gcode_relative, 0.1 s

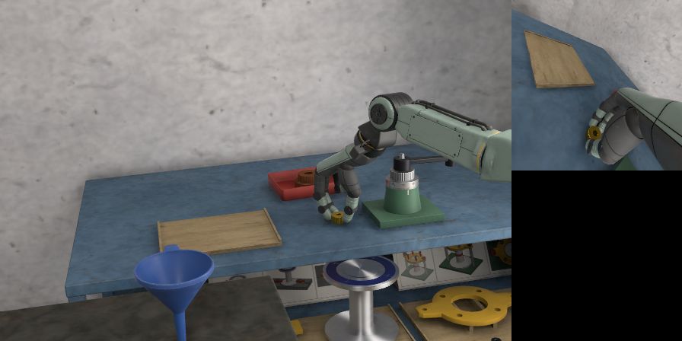R 510 309 22, 0 0 -100, 77 64 0, 22, tips 19 33 148, 31 74 150, 8 74 150, -13 49 70. Camera -846 583 584, 95 -7 -32, -10 -99 -6

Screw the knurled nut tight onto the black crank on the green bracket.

G91 G1 X0.2 Y-2.6 Z13.0 A0.0 B0.0 C0.0 S7.1
M100 (thumb) -0.3 1.5 -0.5
M100 (index) -0.1 -1.3 -0.6
M100 (middle) 0.2 -1.0 -0.3
M100 (ring) 0.0 0.5 -0.9
